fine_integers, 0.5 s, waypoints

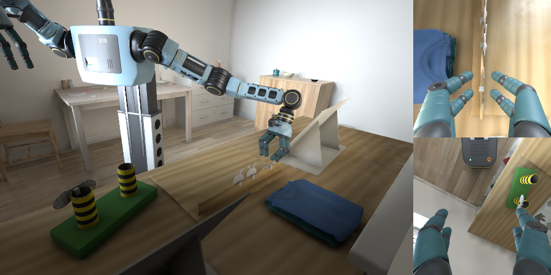R 474 29 426, 0 0 -100, 0 100 0, 112, tips 19 -66 131, 19 66 131, -19 66 131, -19 -66 131. L 83 715 103, 37 -21 -91, -51 -86 0, 30, tips 19 23 131, 19 -23 131, -19 -23 131, -19 23 131. Base. Camera 862 721 478, -87 -30 -39, -33 94 3
47373,2898,42559,-3,-31400,23,11170,1858,-6585,13115,1857,6569,13122,-1857,6569,13122,-1857,-6570,13121,8333,71498,10277,28575,-7787,6392,2984,1857,2347,13066,1857,-2258,13077,-1857,-2326,13126,-1857,2307,13099,0,0,0

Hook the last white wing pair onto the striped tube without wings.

47399,2923,42543,-5,-31409,8,11170,1858,-6583,13116,1857,6567,13123,-1857,6567,13123,-1857,-6567,13123,8522,71564,7277,28582,-7776,6374,2094,1857,1947,13065,1857,-1858,13077,-1857,-1725,13026,-1857,1706,13001,-19,-14,-1
